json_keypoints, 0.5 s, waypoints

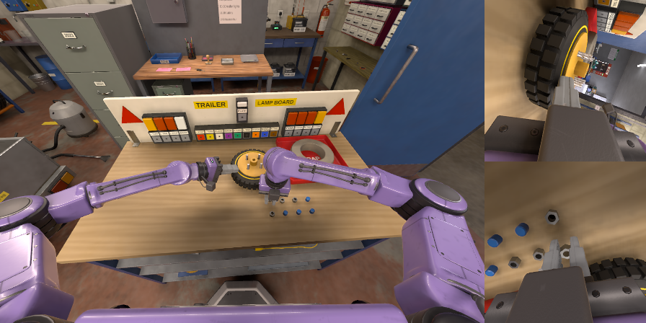R 419 -108 31, 1 0 -100, 15 99 0, 16. L 542 24 67, 38 -85 -36, 15 -33 93, 0. Base. Head -1 48. Camera 127 -1 569, 67 -1 -74, -1 -100 0
{"right": {"points": [418.7, -108.5, 151.0, 416.7, -126.3, 31.0, 422.0, -90.6, 31.0]}, "left": {"points": [496.5, 126.2, 110.4, 543.1, 20.6, 76.1, 540.1, 27.2, 57.5]}, "base": [0.0, 0.0, 0.000], "head": [-0.014, 0.839]}

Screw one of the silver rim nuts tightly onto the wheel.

{"right": {"points": [457.8, -87.8, 244.9, 460.1, -97.4, 124.9, 455.8, -77.5, 124.9]}, "left": {"points": [497.3, 125.6, 106.2, 543.3, 20.3, 70.3, 540.2, 27.2, 51.7]}}
